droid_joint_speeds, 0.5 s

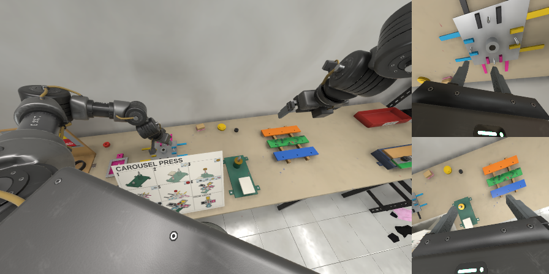R joints 120 27 -106 113 -70 -2 -26, 570 -153 404, 44 10 -89, 37 -93 8, 110. L joints 76 61 -106 113 -53 -33 136, 475 399 97, 34 4 -94, -5 100 2, 50. Torso joints 889. Base. Head 20 52. Camera 121 27 728, 58 21 -78, 34 -94 0

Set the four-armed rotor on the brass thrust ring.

[0.00, 0.00, 0.00, 0.01, 0.00, 0.00, 0.01, 0.00, -0.19, 0.06, -0.02, -0.10, 0.27, -0.03, -0.13, 0.55, 0.000, 0.000, 0.000, 0.000, 0.00, 0.00]
